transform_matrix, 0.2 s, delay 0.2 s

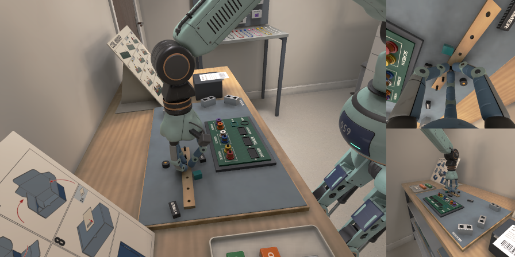R 588 131 38, 0 0 -100, 100 1 0, 8, tips 0 -11 146, 10 6 147, -11 7 146. Base. Camera 567 591 417, -1 -85 -52, -99 7 -9
matrix: -0.011 1.000 0.001 0.588 1.000 0.011 -0.004 0.131 -0.004 0.001 -1.000 0.038; gripper: 0.008; thumb: 0.000 -0.011 0.146; index: 0.010 0.006 0.147; middle: -0.011 0.007 0.146
base: 0.000 0.000 0.000

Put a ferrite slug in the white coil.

gripper: 0.000; thumb: 0.000 -0.008 0.146; index: 0.007 0.004 0.146; middle: -0.007 0.005 0.146
